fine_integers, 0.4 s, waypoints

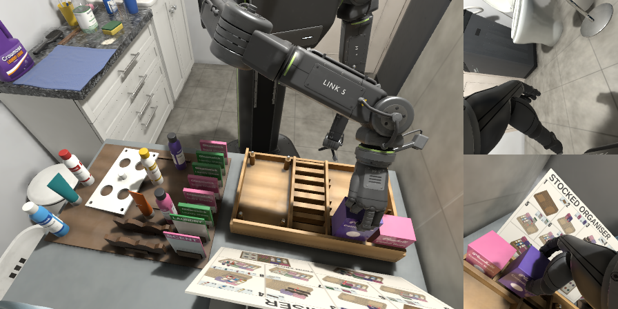R 653 -42 937, 1 0 -100, 90 -44 1, 45, tips 13 10 105, 20 67 105, 6 68 105, -9 36 47, -18 35 43. L 83 319 391, -47 -15 -87, 25 -97 3, 81, tips 13 10 103, 18 -89 104, 3 -90 105, -11 -90 102, -24 -88 86. Base. Camera 822 -338 1428, -62 12 -78, 24 97 -4
65251,-4188,93676,26618,16613,128,4495,1287,971,10459,2017,6702,10537,553,6751,10511,-859,3594,4699,-1820,3491,4309,8331,31892,39107,29296,3546,-7624,8060,1264,1037,10329,1774,-8904,10425,332,-8954,10525,-1054,-9009,10211,-2366,-8788,8574,0,0,0

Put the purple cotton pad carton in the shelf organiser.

65280,-4157,92113,26605,16621,148,2992,1357,2244,10309,1938,6072,10513,531,6225,10426,-870,3620,4691,-1784,3491,4299,8334,31894,39111,29295,3543,-7609,8060,1263,1032,10331,1775,-8903,10426,331,-8953,10525,-1055,-9009,10211,-2367,-8788,8574,-15,4,1
